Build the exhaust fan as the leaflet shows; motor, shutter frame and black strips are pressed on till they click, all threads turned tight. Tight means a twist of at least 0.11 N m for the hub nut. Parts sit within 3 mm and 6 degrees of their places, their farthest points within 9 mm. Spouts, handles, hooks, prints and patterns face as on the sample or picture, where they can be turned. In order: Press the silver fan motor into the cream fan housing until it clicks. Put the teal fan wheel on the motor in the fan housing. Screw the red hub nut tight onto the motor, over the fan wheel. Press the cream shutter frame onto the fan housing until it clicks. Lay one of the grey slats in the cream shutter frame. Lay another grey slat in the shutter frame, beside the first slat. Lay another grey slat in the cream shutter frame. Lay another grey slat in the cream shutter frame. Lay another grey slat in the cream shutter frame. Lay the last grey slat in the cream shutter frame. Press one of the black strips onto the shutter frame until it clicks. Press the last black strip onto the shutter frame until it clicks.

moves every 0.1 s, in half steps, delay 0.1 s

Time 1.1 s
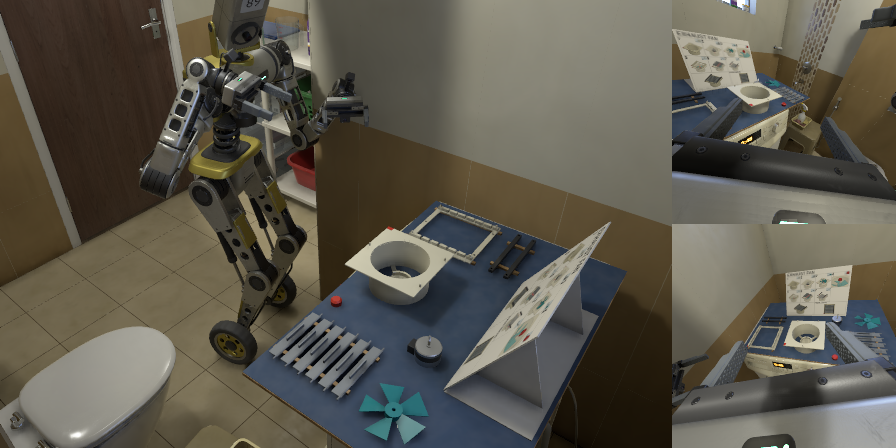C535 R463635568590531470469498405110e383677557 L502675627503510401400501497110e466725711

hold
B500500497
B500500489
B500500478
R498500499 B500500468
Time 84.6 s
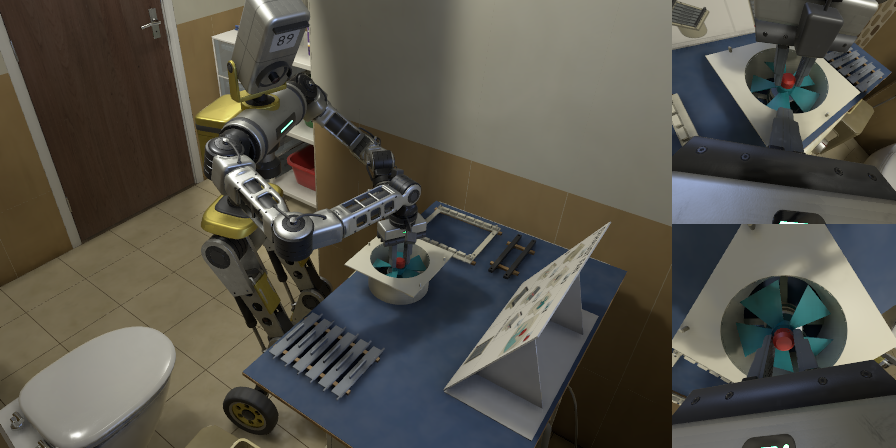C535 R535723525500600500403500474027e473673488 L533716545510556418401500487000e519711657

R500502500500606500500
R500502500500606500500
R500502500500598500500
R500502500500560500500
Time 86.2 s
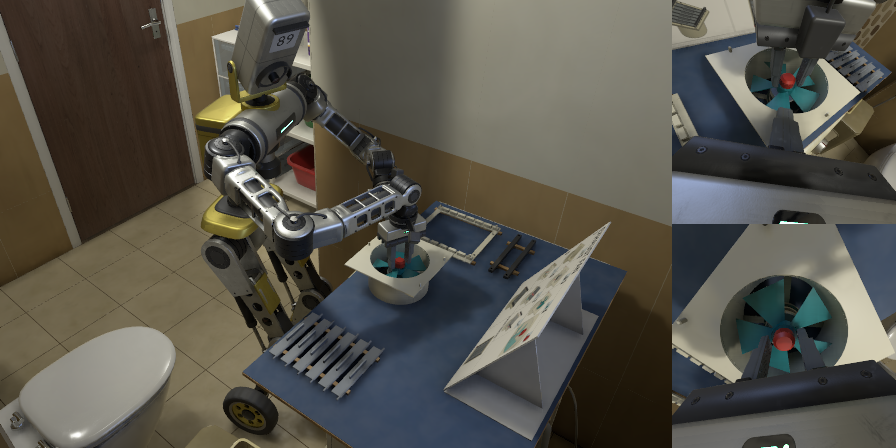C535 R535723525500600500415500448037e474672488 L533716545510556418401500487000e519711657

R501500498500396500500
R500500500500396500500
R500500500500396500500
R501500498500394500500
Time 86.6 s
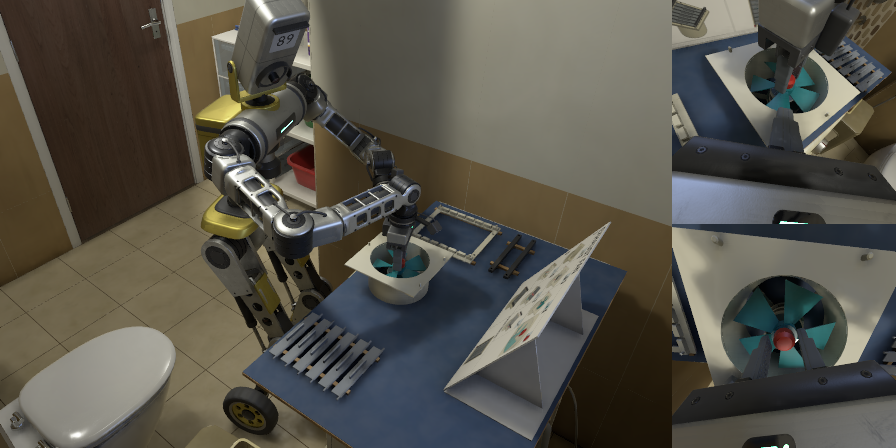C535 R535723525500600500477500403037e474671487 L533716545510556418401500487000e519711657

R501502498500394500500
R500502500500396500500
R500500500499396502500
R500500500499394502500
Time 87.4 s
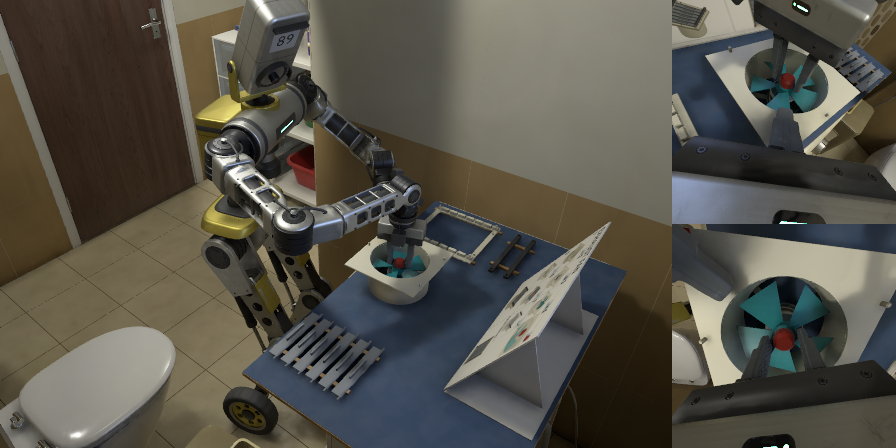C535 R535723525500600500595500469037e474669487 L533716545510556418401500487000e519711657

R500502500500396500500
R501500498500394500500
R502500501500394500500
R500502500500396500500
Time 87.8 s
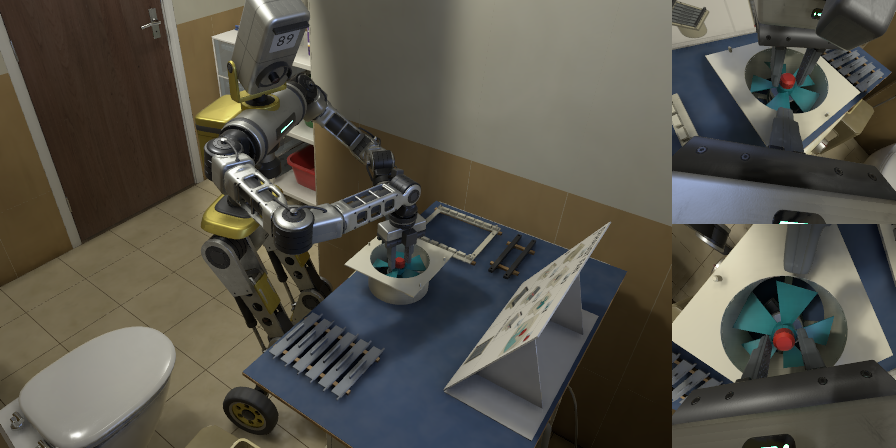C535 R535723525500600500584500554037e474668487 L533716545510556418401500487000e519711657

R500502500499396502500
R501500498499396502500
R502500501500394500500
R500500500500394500500
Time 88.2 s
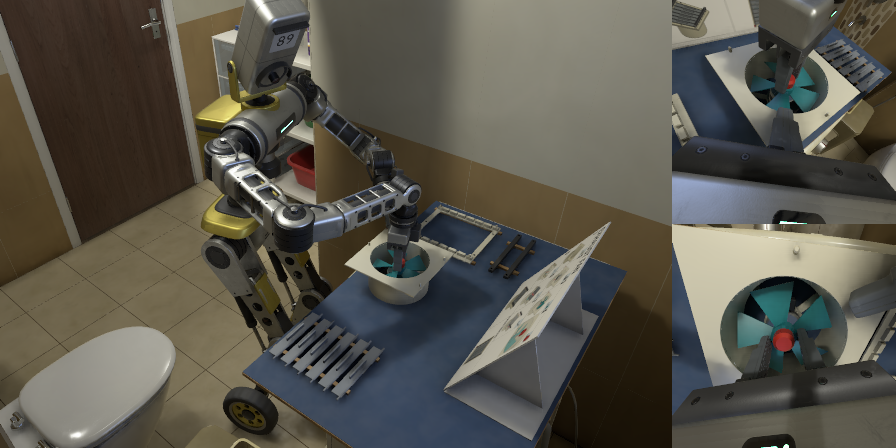C535 R535723525500600500521500598037e474667487 L533716545510556418401500487000e519711657

R501500498500402500500
R501500498500440500500
R500500500500480500500
hold
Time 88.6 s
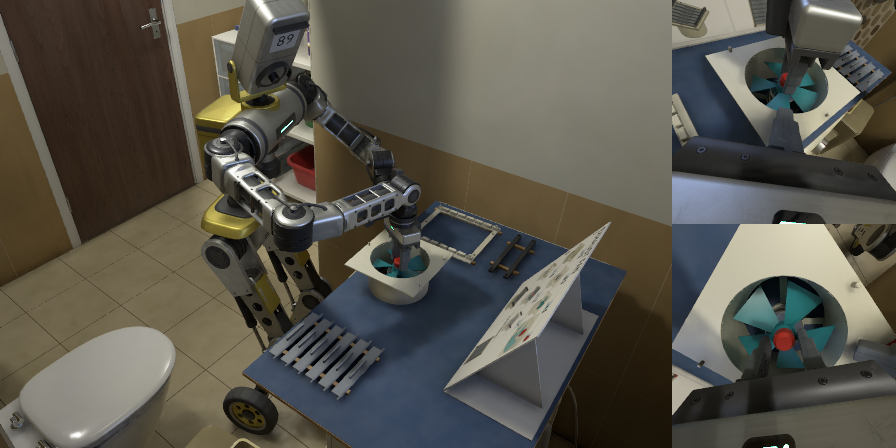C535 R535723525500600500466500594037e474666487 L533716545510556418401500487000e519711657

hold
R501502498500528500485e503496502
R501502498500558500500
R502502501500582500500
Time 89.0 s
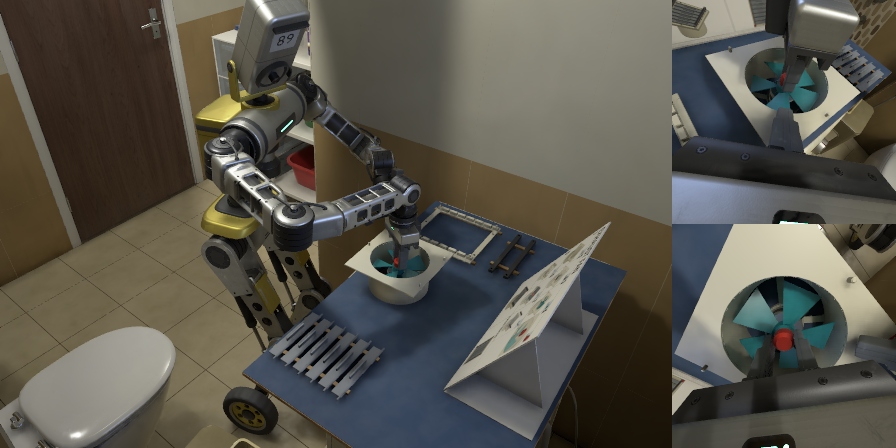C535 R535723525500600500479500598027e474666487 L533716545510556418401500487000e519711657

R502502501500600500500
R500502500500608500500
R500502500500608500500
R500500500500608500500
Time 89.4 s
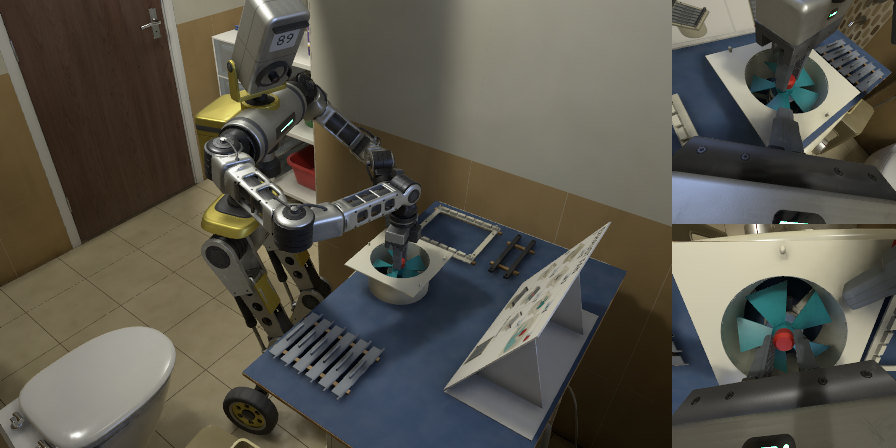C535 R535723525500600499551501586027e474667487 L533716545510556418401500487000e519711657

R500500500500610500500
R500500500500610500500
R500500500500608500500e502500501
R500500500500608500500
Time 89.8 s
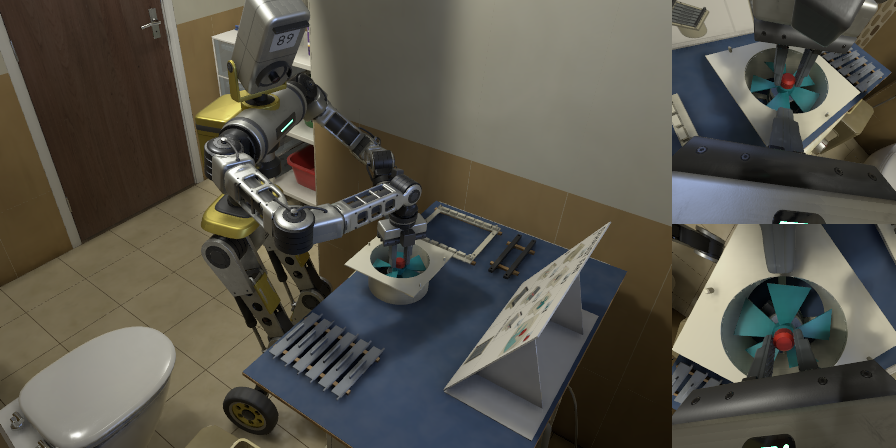C535 R535723525500600500598500522027e474668487 L533716545510556418401500487000e519711657

R500500500500610500500
R500500500500610500500
R500500500498610499500
R500500500498608499500
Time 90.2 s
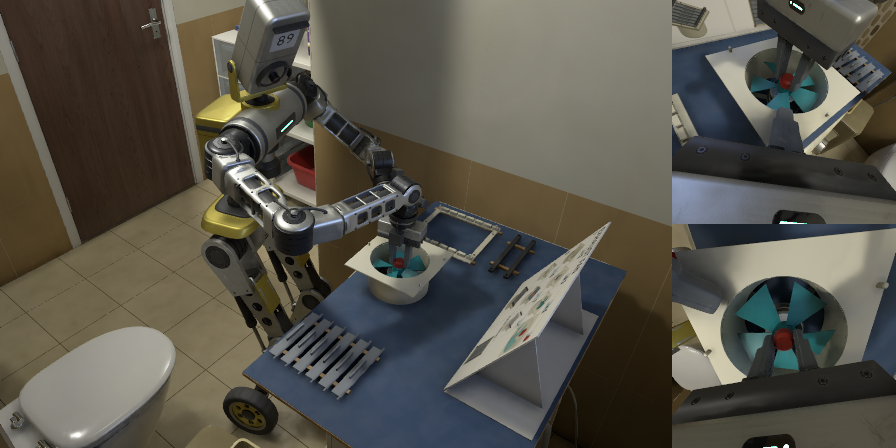C535 R535723525500600500582500443027e474669487 L533716545510556418401500487000e519711657

R500500500500608500500
R500500500500610500500
R500500500498610499500
R500500500498608499500
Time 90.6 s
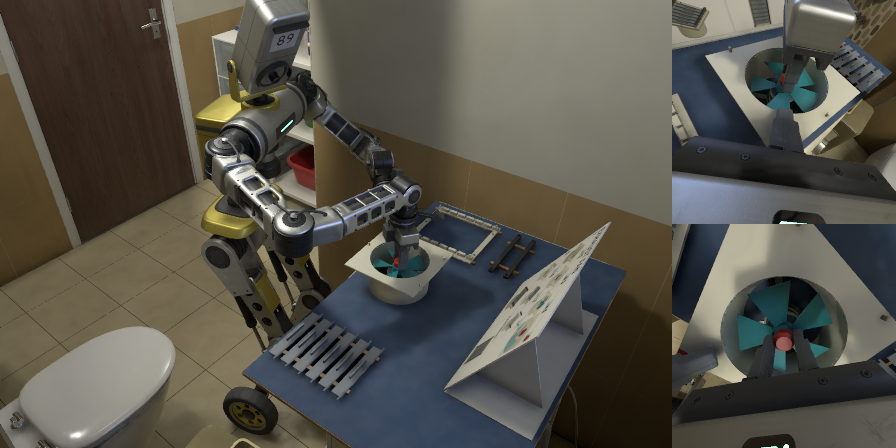C535 R535723525500600500514500401027e474670488 L533716545510556418401500487000e519711657

R500500500498608499500e502502501
R500500500500610500500
R500500500500610500500
R500500500500610500500
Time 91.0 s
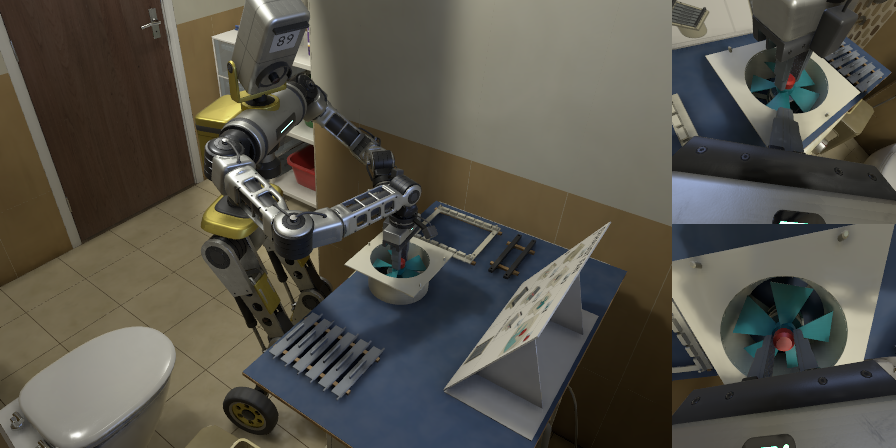C535 R535723525500600500446500416027e474671488 L533716545510556418401500487000e519711657

R500500500500602500500
R500500500500564500500
hold
hold
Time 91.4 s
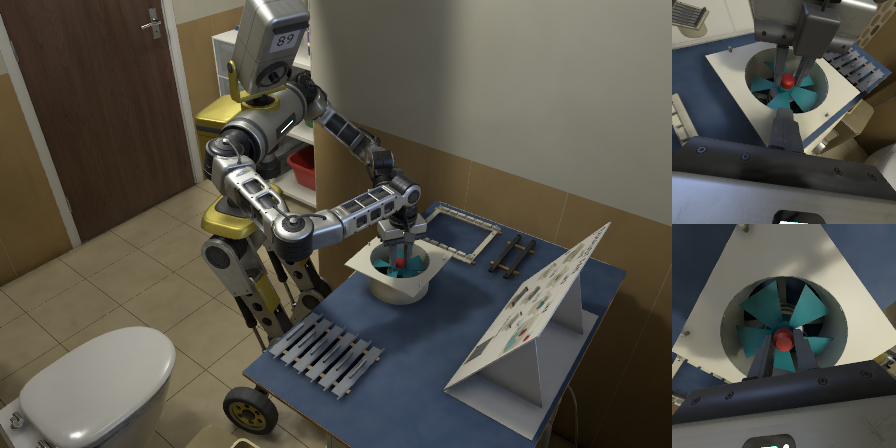C535 R535723525500600500405500470027e473673488 L533716545510556418401500487000e519711657

hold
R500500500500474500510
R500500500500444500500
R500500500500420500500
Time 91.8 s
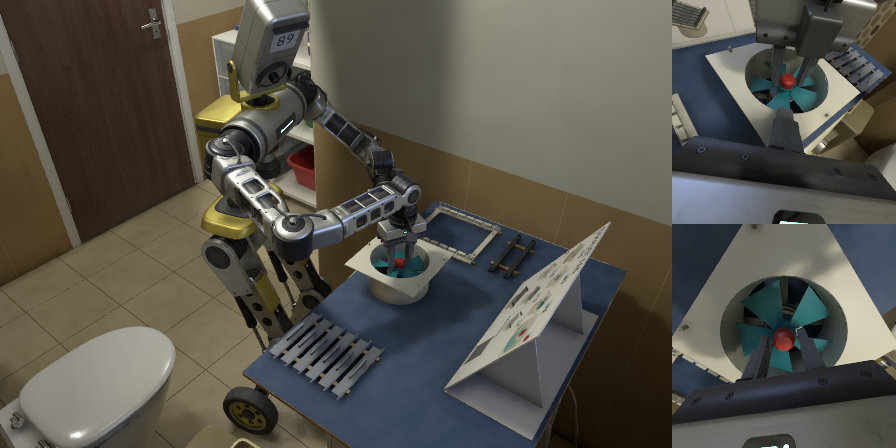C535 R535723525500600500409500458037e473673488 L533716545510556418401500487000e519711657

R503500499500406500500
R503500499500398500500
R500500500500396500500
R500502500500396500500
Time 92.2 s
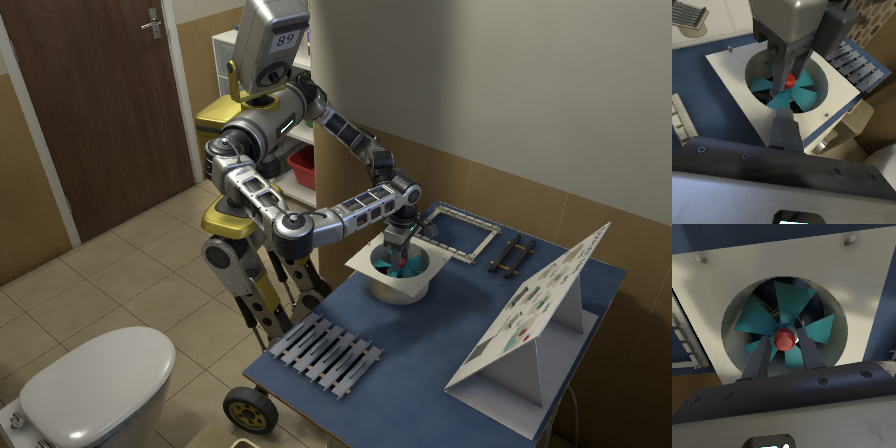C535 R535723525500600500459500409037e474672488 L533716545510556418401500487000e519711657

R501502498500396500500
R501500498500396500500
R500500500500396500500
R500500500500394500500
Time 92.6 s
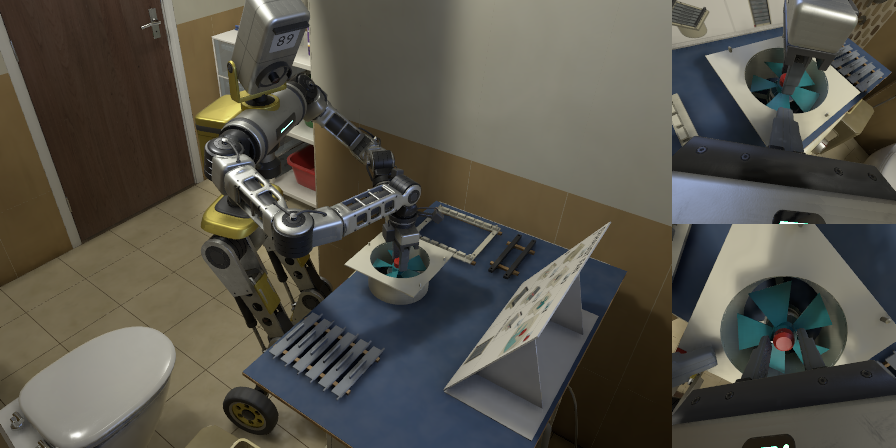C535 R535723525500600500526500404037e474670487 L533716545510556418401500487000e519711657

R500500500500394500500
R500500500499396502500
R500500500499396502500e501486498
R501502498500396500500
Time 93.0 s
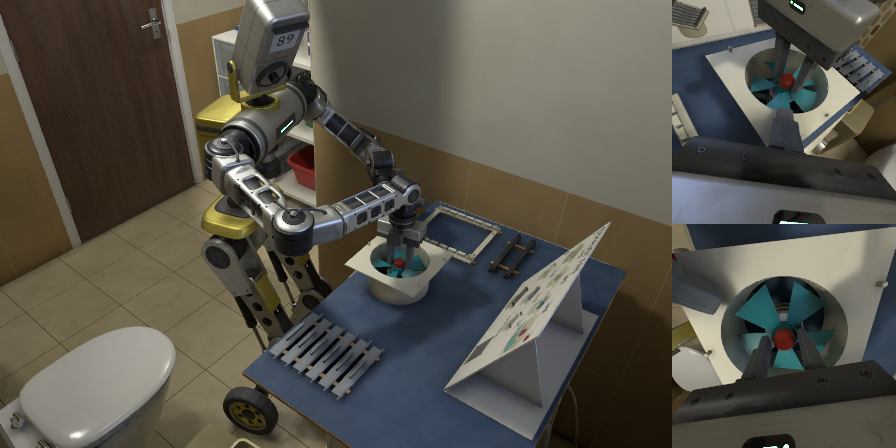C535 R535723525500600499592500460037e474669487 L533716545510556418401500487000e519711657

R501500498500404500500
R500500500502440501500
R502500501502478501500
R503500499500496500500
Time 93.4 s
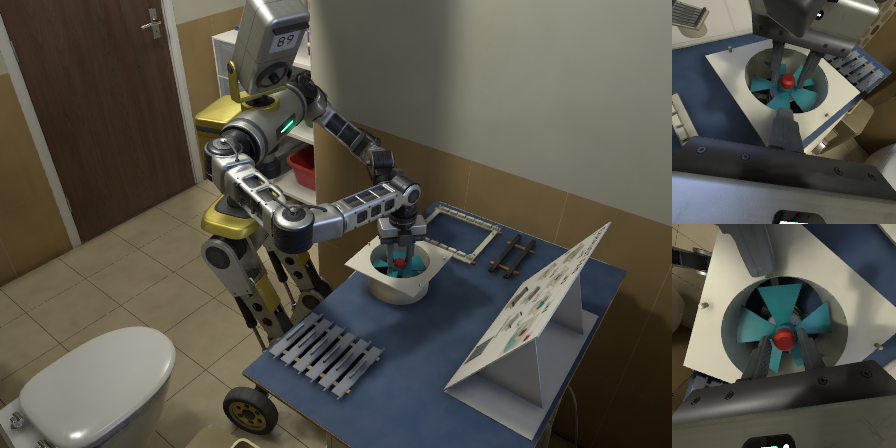C535 R535723525500600500599500515037e474667487 L533716545510556418401500487000e520712657

hold
R500500500500506500484
R500502500500528500500
R500502500500552500500
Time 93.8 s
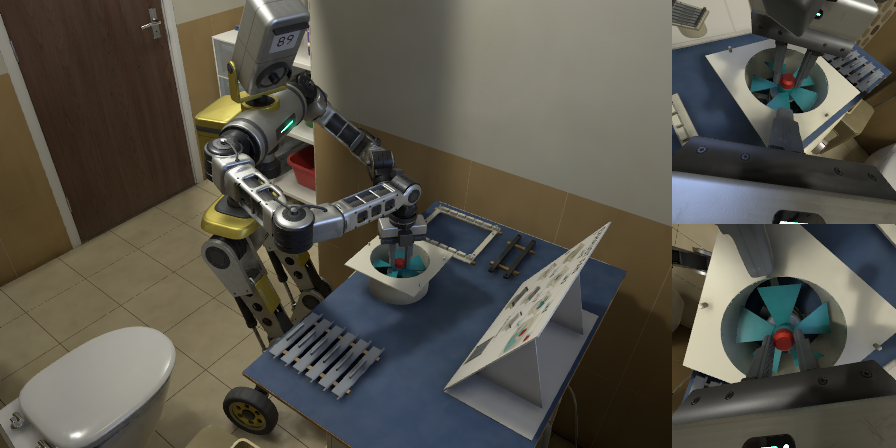C535 R535723525500600500599500511027e474667487 L533716545510556418401500487000e520712657

R501502498500578500500
R501502498500596500500
R500502500500604500494
R500502500500606500500
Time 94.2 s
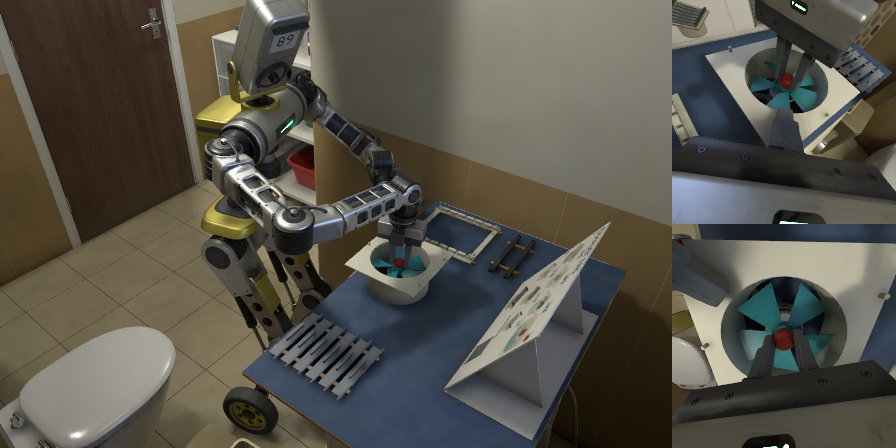C535 R535723525500600500588500452027e474668487 L533716545510556418401500487000e520712657

R500502500500606500500
R500502500500608500500
R500500500500608500500
R500500500500610500500
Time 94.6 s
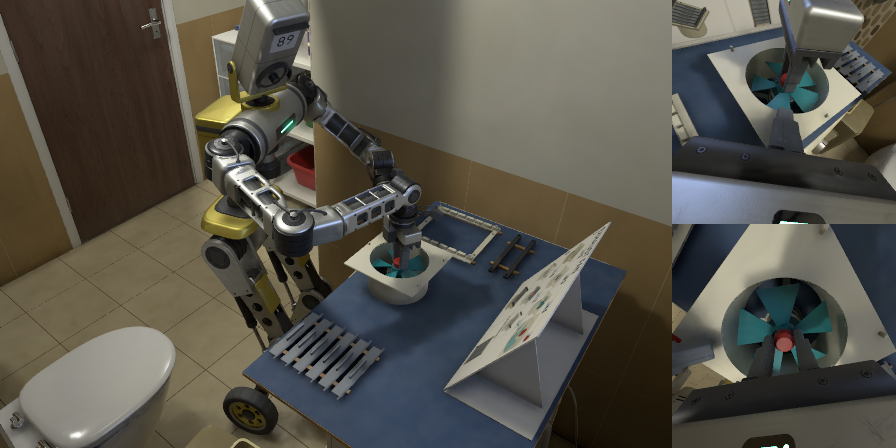C535 R535723525500600500529500404028e474670487 L533716545510556418401500487000e520712657

R502500501500610500500
R500500500500608500500
R502500501500608500500
R503500502498600499500
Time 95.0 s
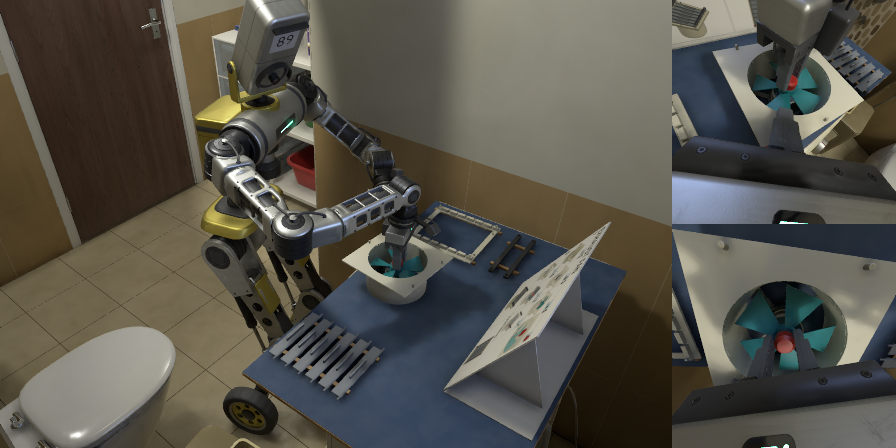C535 R535723524500600500451500413028e473671487 L533716545510556418401500487000e520712657

R504500505498564499500
hold
hold
R509500505502502497500
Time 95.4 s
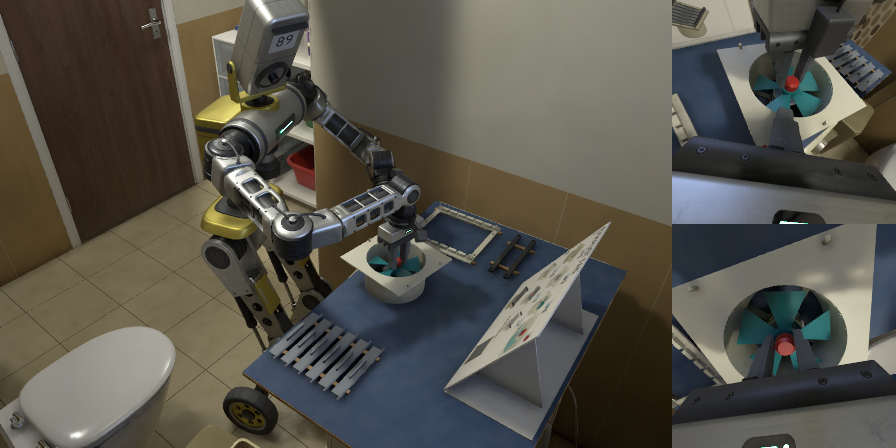C535 R534723524499600499423498437027e473672488 L532716545510556418401500487000e519712657

hold
hold
hold
Le480518490
Le461536479
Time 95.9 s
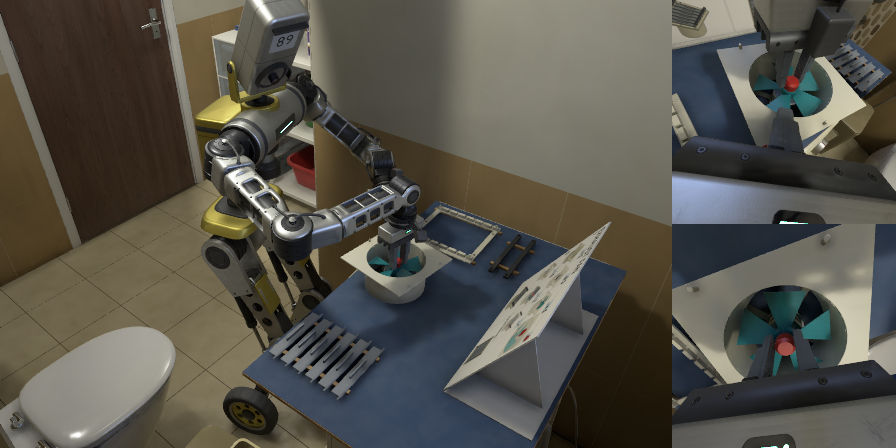C535 R534723524499600499422499437027e473672487 L532716545510556418401500487000e520712657

Le454540472
Le451540468
Le451534468
hold
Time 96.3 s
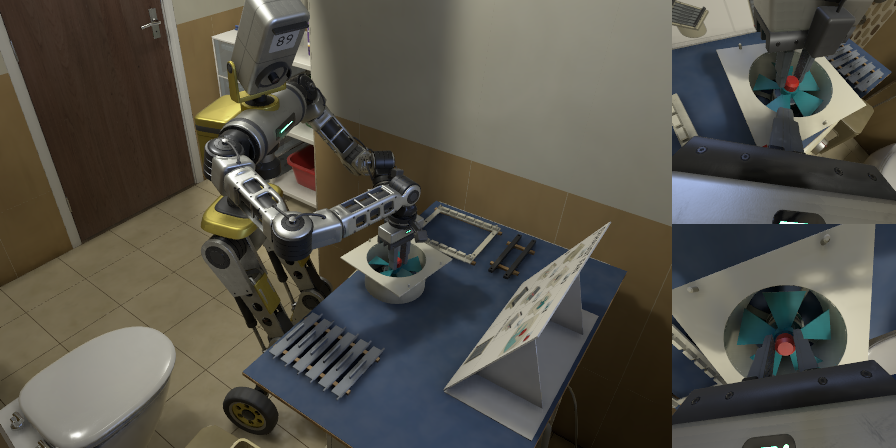C535 R534723524499600499422499437027e473672488 L532716545510556418401500488000e511719652

hold
R508500507501502498510 L502510501502500501522
hold
L501510503
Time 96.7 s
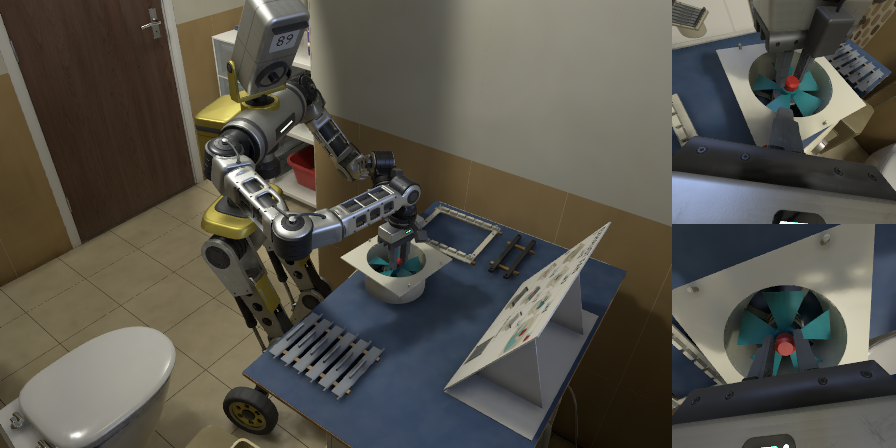C535 R534723524499600499422498437027e474672488 L532716545510556418401500488000e507722649

R503500499501500498500
hold
R502488501 L500492507
R502468501 L500466516
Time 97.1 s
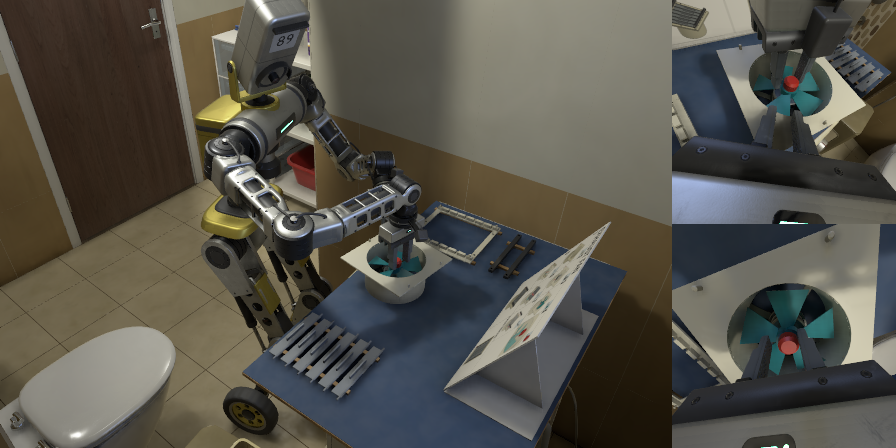C535 R535723525500600499422499438037e474672488 L532716545510556418401500488022e507722650

R499446495 L510440530503496502500e524484496
R494434482 L526432542505490503500
R486448461 L548450548509482505500
R476474439 L573480554515476507500
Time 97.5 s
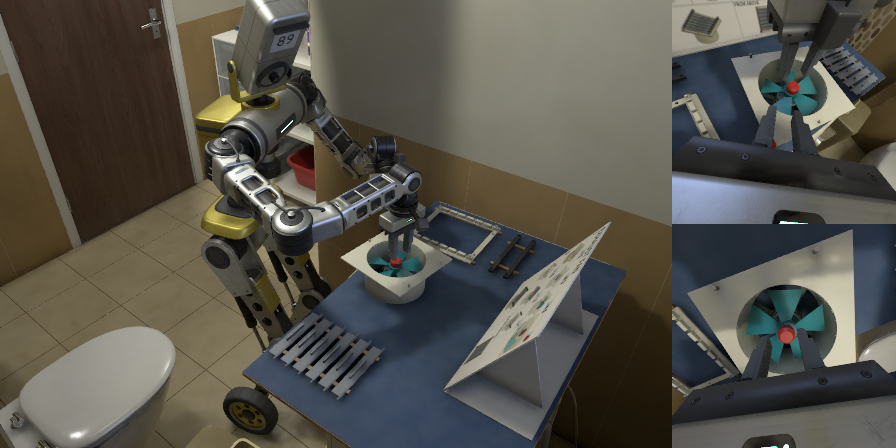C535 R535713523500600499422500437037e473668487 L535706551512558420401499484022e512718649

R475494433 L586500555516472508500
R479500443 L591504555515470509500
R486500466 L590506557515468509500
R494500487 L588506556515468509500e523478505
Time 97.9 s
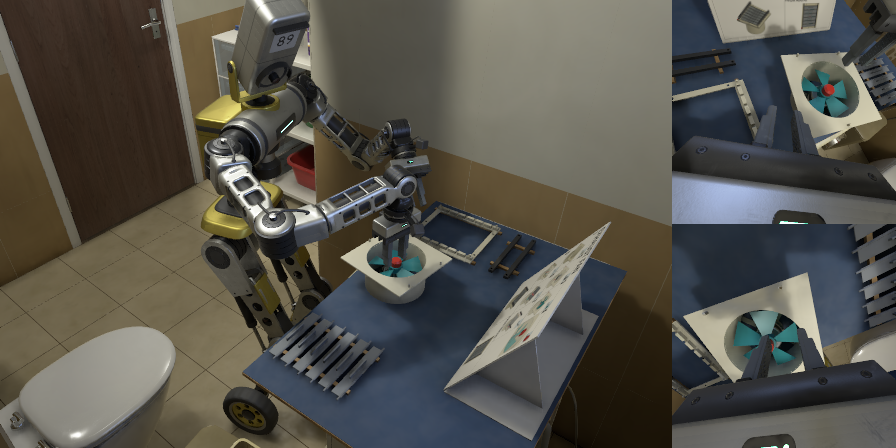C535 R530709510500600500422500438037e465666481 L553704563523568430407496464022e519713652

L588510556516470508500e521478504
L587518557516470508500e520478505
L585530556516470508500
L580544553514470508500
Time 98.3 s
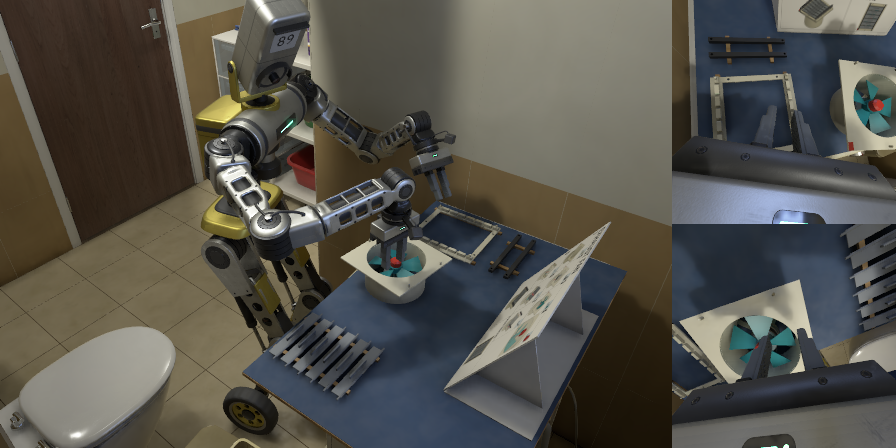C535 R529709508500600500422500437037e464666480 L572706576533577446418495443022e523708654

L575556550512472507500
L570566547513476506500
L558564540513480506500
L549554532510482503500
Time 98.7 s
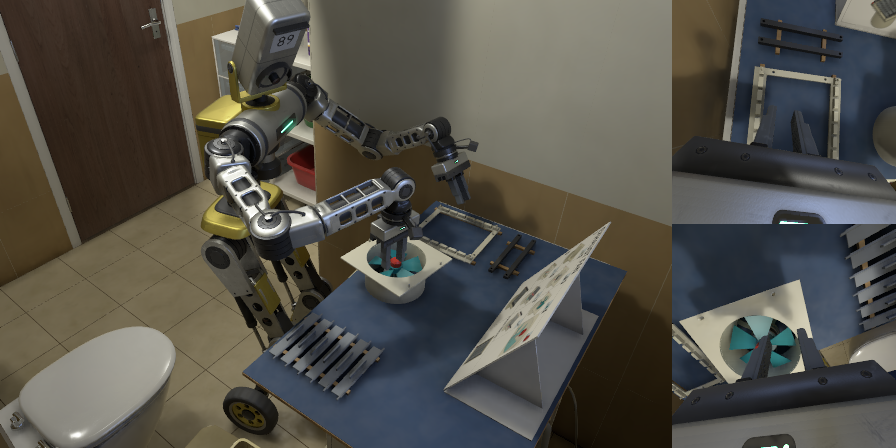C535 R529709509500600499422500437037e464666480 L589718587538584462432497427022e525705655

L531538521506488501500
L511522509
L502508501
hold
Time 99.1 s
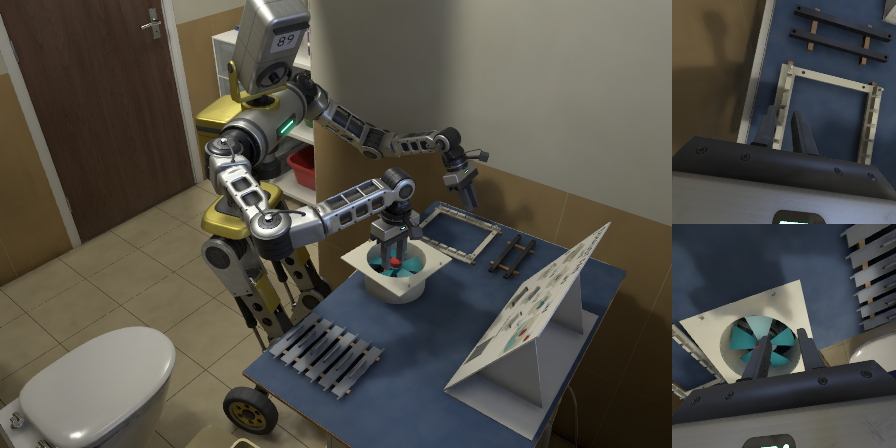C535 R529709509500600499422500437037e464666480 L596727592539587469438500421022e526705655

hold
Re498492499 L498518499e490498501
L498536499
L498538499
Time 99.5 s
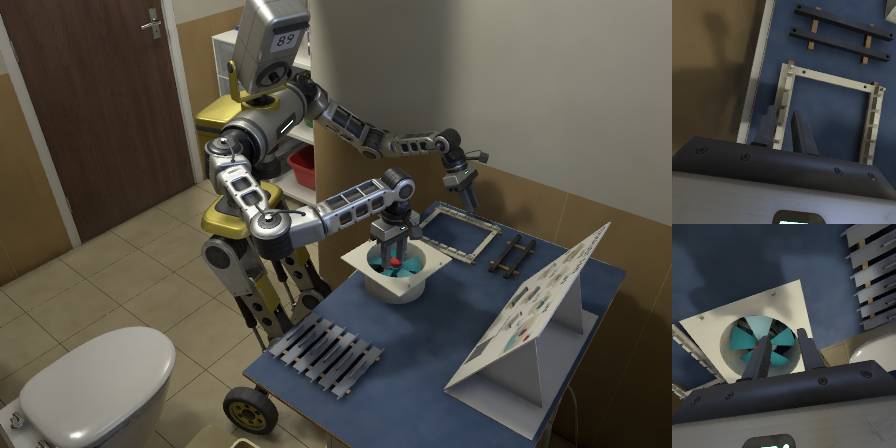C535 R529709509500600500422500437037e464665480 L596728592539587469438500421022e525705655

R501502498 L498530499500498500500
L500518500
L500512500
L499506502
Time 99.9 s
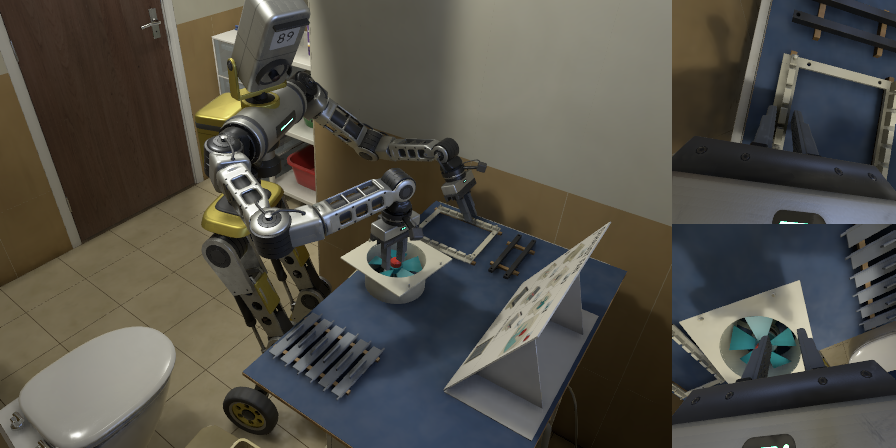C535 R529710508500600499422500437037e464665480 L595735591539587470439500421022e523706655

hold
L500502500
hold
R500500500500500500463 L500502500500500500478
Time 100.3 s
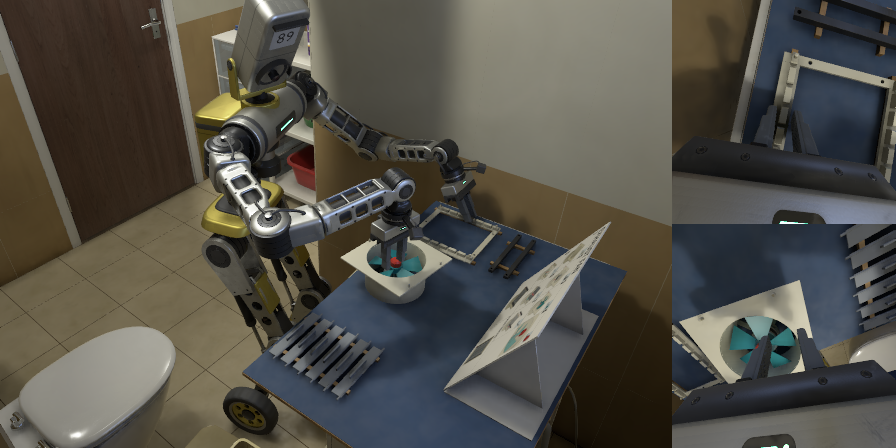C535 R529709508500600499422500437037e464665480 L595736592539587470439500421022e523707656

hold
hold
hold
L500498500
L498474499
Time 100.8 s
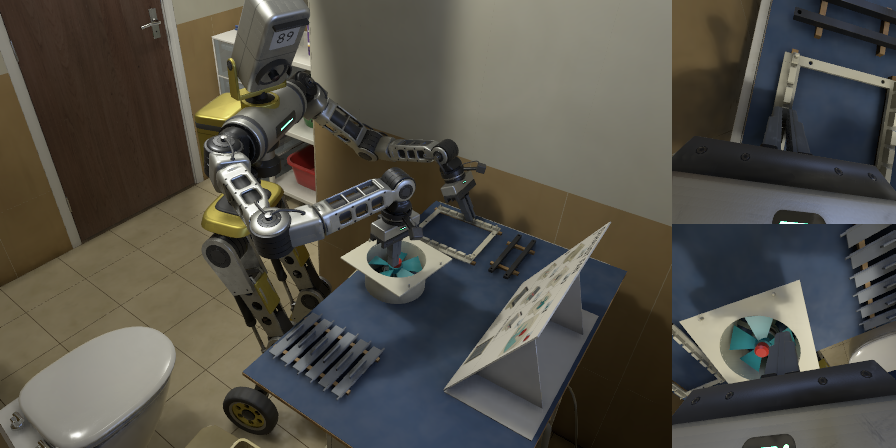C535 R529709508500600499422500437000e464665480 L595736592540587470439500421008e523707656

L498444496
L491418488
L482408480500502500500
R496492502496494495500 L473406472500504500500
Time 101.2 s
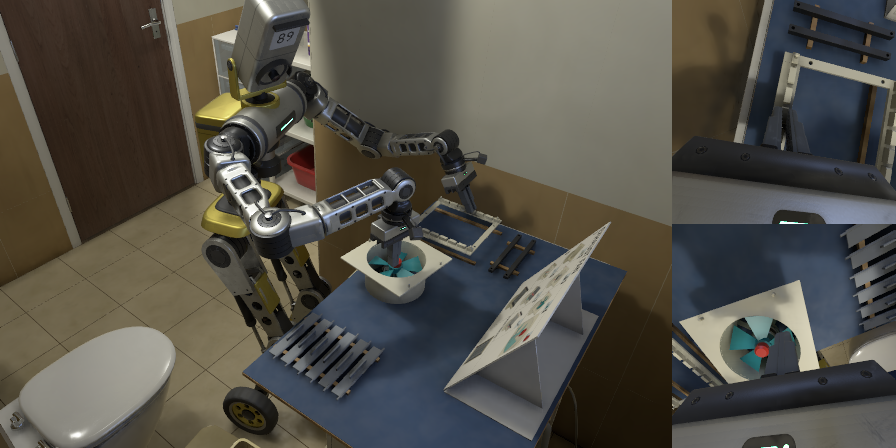C535 R529709508500600499422500437000e464665480 L594725591540587470439500421008e525704655

R491484504493486489500 L466414463500504500500e525464482
R485476505490480485500 L451434449500504500500e525462485
R482472506488478481500 L441456436500506500500e519468484
R482470506486476480500 L435480430499508502500e514476481
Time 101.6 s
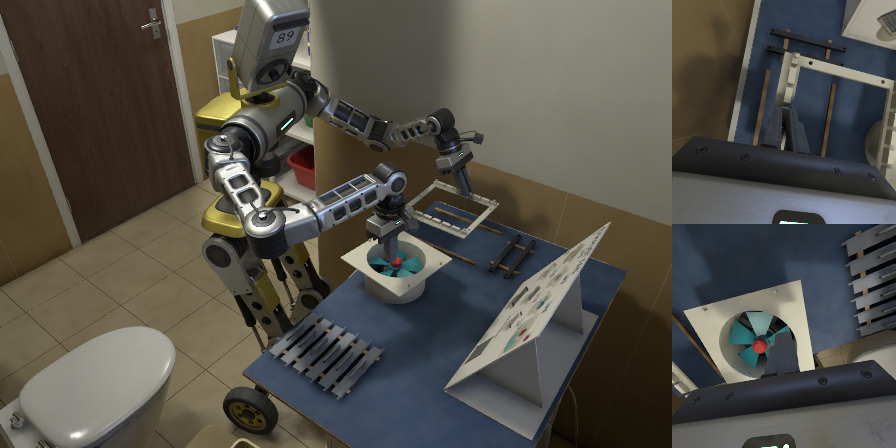C535 R527706509507600495428502431000e461664478 L586707582539587469437501422008e531696651

R482470506486476480500 L430496427499508502500e506490471
R481472507487476483500 L428504426497506501500e503494464
R481476507487476483500 L431504425498506499500e502490462
R484480507488476481500 L431504425500508500500
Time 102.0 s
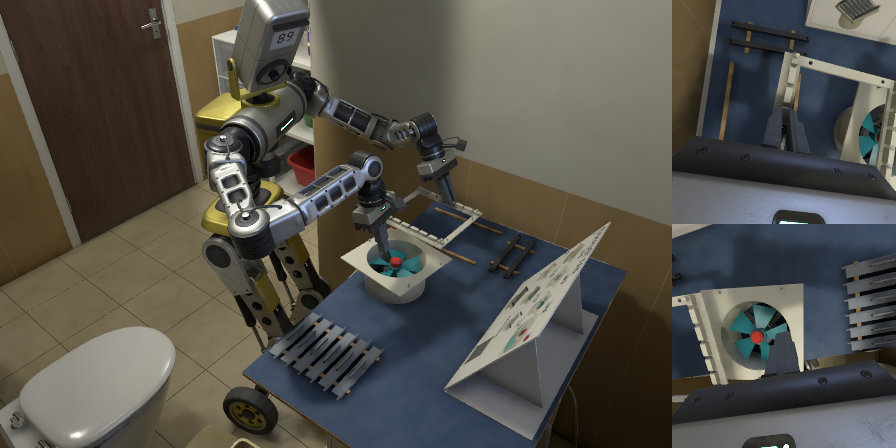C535 R523700511524596488442504418000e454661475 L571705566537587467433500426008e533693645

R484486507488476481500 L428504426499508502500e498490450
R483494508486476480500 L428506426499508502500e498484450
R483502508486476480500 L433508429500508500500
R484510507489480484500 L445516443500506500500
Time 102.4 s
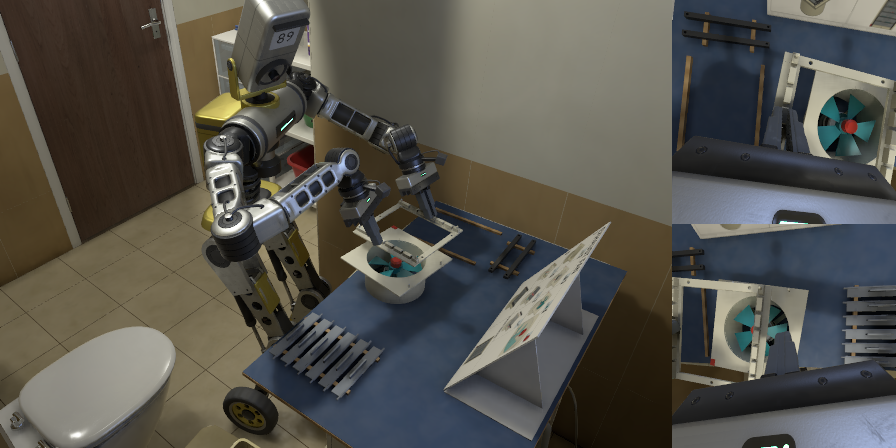C535 R520696512538591484457503410000e446661473 L558706552536587465430500429008e533690634

R487512506493484489500 L461526460499504502500
R494508506497490493500 L482524480
L494514494
hold
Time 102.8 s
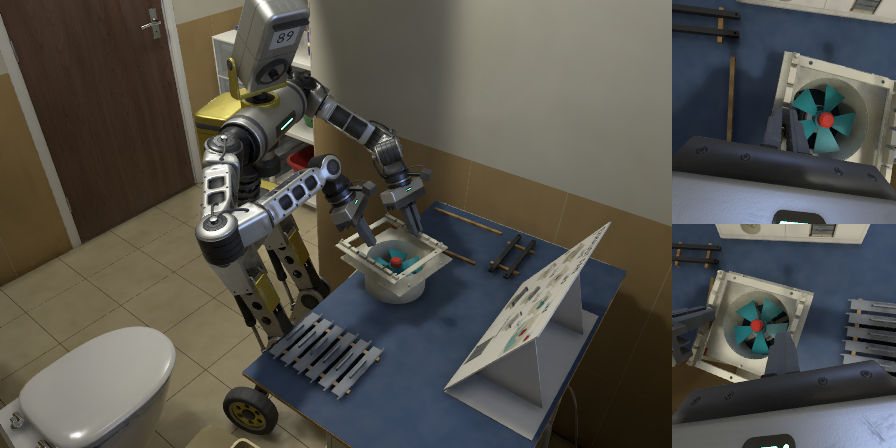C535 R517698513551585484470500404000e439662472 L547711541534587464427500432008e530691627

L502502501
hold
hold
hold
R501526498 L510506492
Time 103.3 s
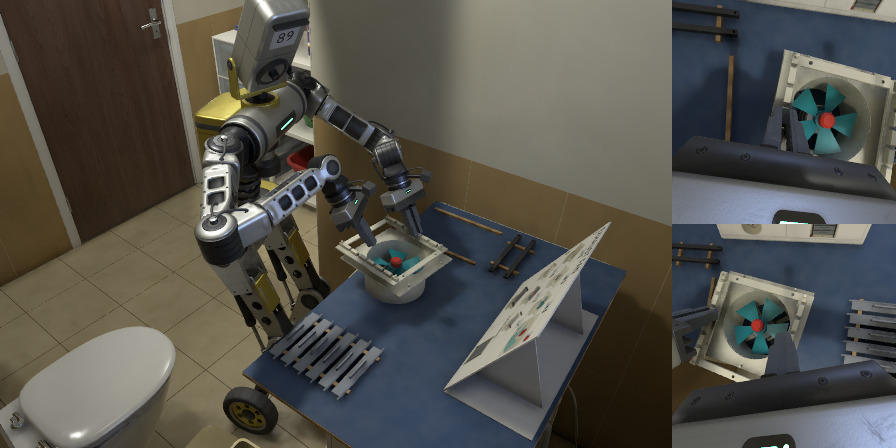C535 R517698514551585484470500404000e439662472 L547712541534587464427500432008e530691627

R501552498 L518512483
R501562498 L515514483
R501558498 L508514491
R498542499 L504514498
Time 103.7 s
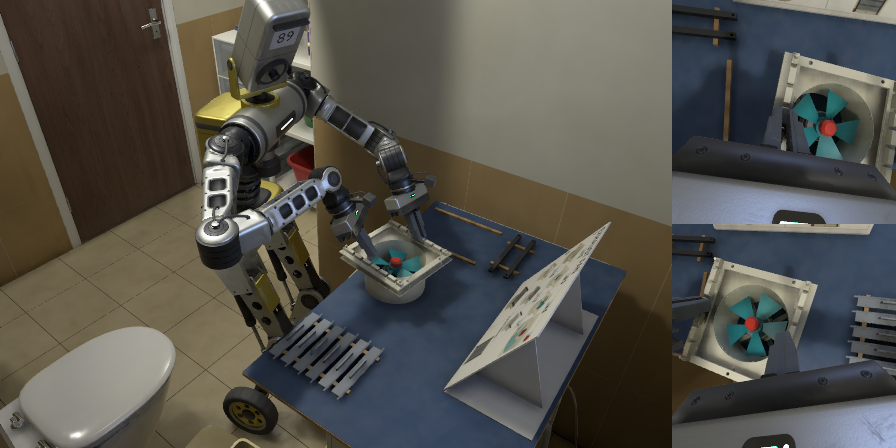C535 R517707513551585485470500404000e438665472 L550714538534587464427500432008e529691626

R500528500 L500516500
R500520500 L499516502
R500516500 L499516502500500500500
R500524500 L500524500
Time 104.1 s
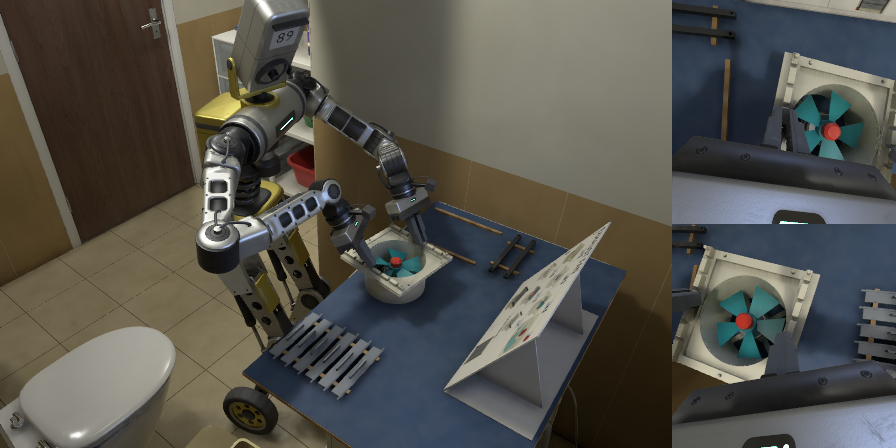C535 R517714513551584484470500404000e437668472 L550716538535586464427500432008e529692626

R500528500 L500530500
R500528500 L500530500
R500526500501500505500 L500528500
R500518500 L500520500
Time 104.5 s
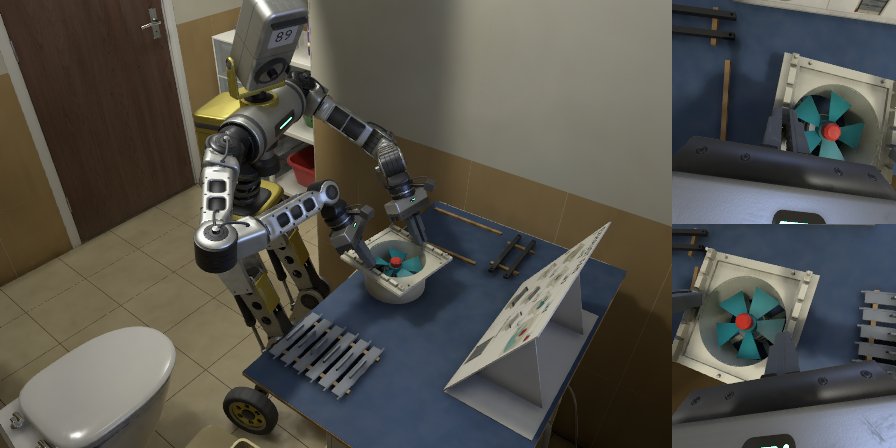C535 R517714513553583483470500404000e436668472 L550716538536586463427500432008e529692626

R499508502 L500512500
R501492503 L500504500
R501474503 L500496500
R501464498
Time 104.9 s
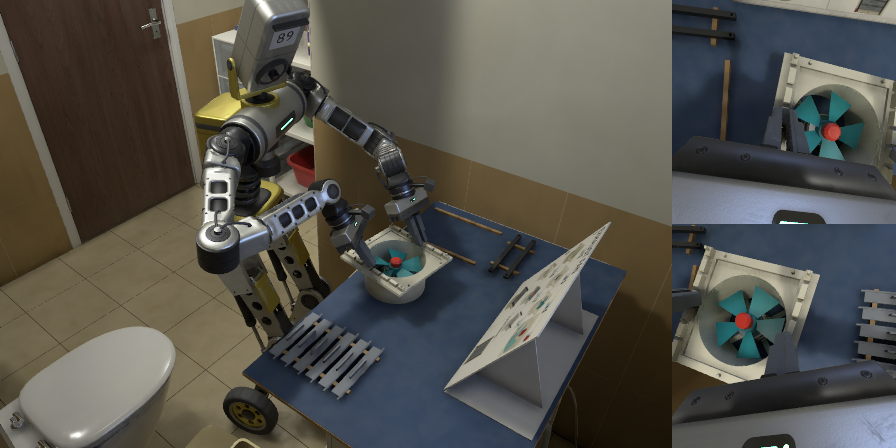C535 R517714513551585484470499404000e437668472 L550716538535586463427501432008e529692626

R500468500
R500478500 L499496502
R500488500
hold
